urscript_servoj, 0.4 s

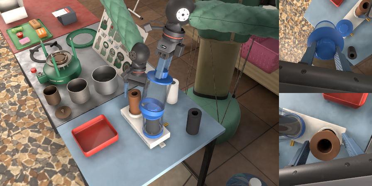R joints -44 134 26 118 -96 46 73, 749 -353 136, 33 -6 -94, -16 -99 1, 77. L joints 103 9 -81 79 -93 86 148, 859 -206 410, 31 -19 -93, -92 20 -34, 43. Torso joints 666. Base. Camera 1513 -62 1002, -66 -23 -72, -28 96 -5
servoj([-0.7646, 2.3451, 0.4515, 2.0512, -1.6684, 0.7985, 1.2742]) # right
rq_move(77) # right
servoj([1.8054, 0.1532, -1.4216, 1.3707, -1.6232, 1.5049, 2.5753]) # left
rq_move(156) # left
set_torso([0.666])
set_base([0.000, 0.000, 0.0000])

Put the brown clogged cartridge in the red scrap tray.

servoj([-0.7984, 2.3542, 0.4488, 2.0343, -1.6992, 0.7749, 1.2976]) # right
servoj([1.8065, 0.1525, -1.4213, 1.3717, -1.6241, 1.5046, 2.5768]) # left
rq_move(184) # left
set_base([0.000, 0.000, 0.0001])
